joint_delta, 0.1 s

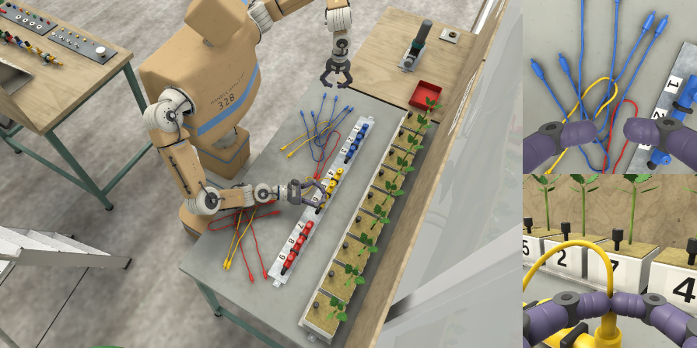R joints 41 24 -99 77 50 -11 143, 527 -72 929, 87 50 -1, 50 -87 0, 0, tips 0 -8 131, 0 8 132. L joints 127 47 -122 120 -74 15 -2, 358 328 1043, 7 1 -100, 94 34 6, 18, tips 0 18 130, 0 -17 130. Torso joints 555. Base. Camera 635 -729 2083, -27 45 -85, 86 51 0

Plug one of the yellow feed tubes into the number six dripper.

R498500500497498500501500t500526474i500462457 L499499500497501500498501t500500500i500500500 B500500500
